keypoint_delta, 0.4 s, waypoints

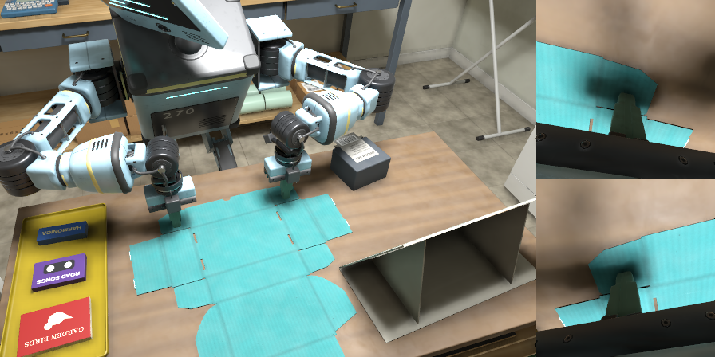R -225 800 694, 0 100 -2, 94 0 33, 0. L 52 800 794, -1 100 -2, 94 2 33, 0. Base. Camera 815, 0 68 73, 100 -1 0

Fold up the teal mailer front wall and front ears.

R504509503500499503500499503 L505509500507499503499500500 B500500500
